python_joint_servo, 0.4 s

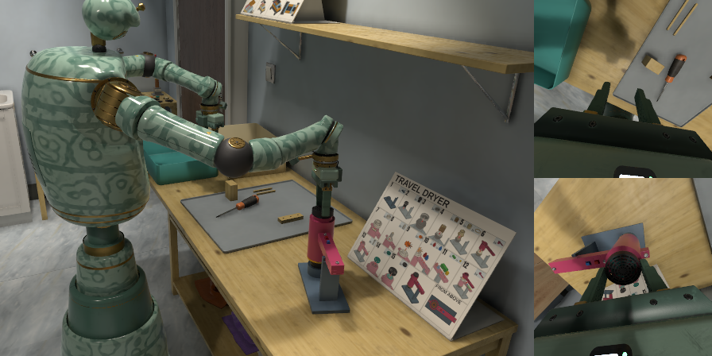R joints 67 50 -57 70 107 -123 -103, 526 -437 219, -4 -11 -99, 34 93 -12, 58. L joints 91 47 -100 106 113 -94 106, 446 224 210, 0 -1 -100, 32 -95 1, 44. Torso joints 414. Base. Camera -168 -1437 792, 43 82 -38, 89 -45 3
right.servo_j([1.177, 0.865, -1.002, 1.229, 1.870, -2.143, -1.801])
right.gripper.move(0.058)
left.servo_j([1.586, 0.828, -1.747, 1.846, 1.975, -1.638, 1.842])
left.gripper.move(0.044)
torso.move(0.414)
base.move(0.000, 0.000, 0.000)

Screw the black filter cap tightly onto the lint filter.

right.servo_j([1.139, 0.899, -0.948, 1.227, 1.890, -2.070, -1.882])
right.gripper.move(0.050)
